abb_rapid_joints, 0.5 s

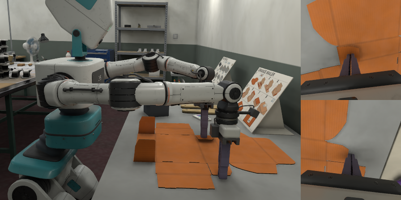R joints 99 34 -101 54 -83 90 -163, 606 -326 13, 1 -3 -100, 5 -100 3, 2. L joints 104 2 -113 48 -58 76 -136, 591 3 21, 2 -17 -99, 5 -98 17, 4. Torso joints 210. Base. Camera 418 -1122 421, -5 97 -22, 100 6 2
T_ROB_R: MoveAbsJ [98.5,34.0,-100.5,54.1,-82.9,89.9,-163.3], vmax, fine, tool0;
T_ROB_R: g_MoveTo 2.2;
T_ROB_L: MoveAbsJ [104.0,2.1,-112.8,48.4,-57.8,76.3,-136.4], vmax, fine, tool0;
T_ROB_L: g_MoveTo 4.4;
Set_torso [209.5];
Set_base [0.0,0.0,0.0];

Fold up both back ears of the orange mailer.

T_ROB_R: MoveAbsJ [102.7,31.2,-96.4,51.2,-78.2,95.6,-162.8], vmax, fine, tool0;
T_ROB_R: g_MoveTo 6.6;
T_ROB_L: MoveAbsJ [103.4,1.9,-112.9,47.8,-57.9,76.2,-136.7], vmax, fine, tool0;
T_ROB_L: g_MoveTo 7.2;
